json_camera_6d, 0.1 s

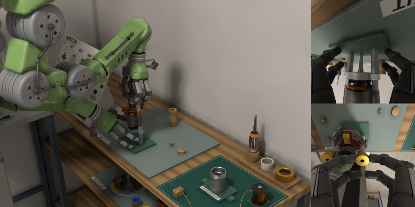R -75 -8 1593, -7 93 37, 62 33 -71, 19, tips 18 -19 130, 18 16 130, -18 10 126, -18 -10 127. L -88 119 1704, 78 51 37, -13 -43 89, 92, tips 18 54 147, 18 -54 146, -18 -54 147, -18 54 147. Base. Camera 927, -5 -89 -46
{"right": {"position": [-0.075, -0.008, 1.593], "rotation": [0.780, -0.177, 0.600, 0.621, 0.334, -0.709], "gripper": 0.019, "thumb": [0.018, -0.019, 0.130], "index": [0.018, 0.016, 0.130], "middle": [-0.018, 0.010, 0.126], "ring": [-0.018, -0.010, 0.127]}, "left": {"position": [-0.088, 0.119, 1.704], "rotation": [-0.616, 0.741, 0.266, -0.134, -0.432, 0.892], "gripper": 0.092, "thumb": [0.018, 0.054, 0.147], "index": [0.018, -0.054, 0.146], "middle": [-0.018, -0.054, 0.147], "ring": [-0.018, 0.054, 0.147]}, "base": [0.000, 0.000, 0.000]}

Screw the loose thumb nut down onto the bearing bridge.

{"right": {"position": [-0.079, -0.011, 1.601], "rotation": [0.978, 0.016, 0.209, 0.181, 0.446, -0.877], "gripper": 0.004, "thumb": [0.018, -0.005, 0.123], "index": [0.018, -0.005, 0.117], "middle": [-0.018, -0.004, 0.119], "ring": [-0.018, 0.004, 0.119]}, "left": {"position": [-0.090, 0.131, 1.711], "rotation": [-0.632, 0.723, 0.280, -0.141, -0.463, 0.875], "gripper": 0.104, "thumb": [0.018, 0.053, 0.147], "index": [0.018, -0.066, 0.146], "middle": [-0.018, -0.054, 0.147], "ring": [-0.018, 0.054, 0.147]}, "base": [0.000, 0.000, 0.000]}
